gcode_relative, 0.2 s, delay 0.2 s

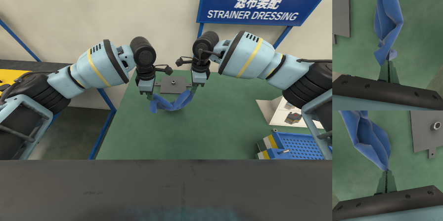R 550 -135 183, 1 0 -100, 100 -8 1, 2. L 503 71 184, 0 -1 -100, -100 7 0, 2. Base. Head 0 54. Camera 151 0 569, 58 0 -81, 0 -100 0

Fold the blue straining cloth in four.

T1 G91 G1 X-10.4 Y-0.7 Z32.9 A0.0 B-0.2 C-0.4 S3.0
T2 G91 G1 X4.0 Y1.6 Z32.4 A-0.2 B0.0 C-0.3 S2.5
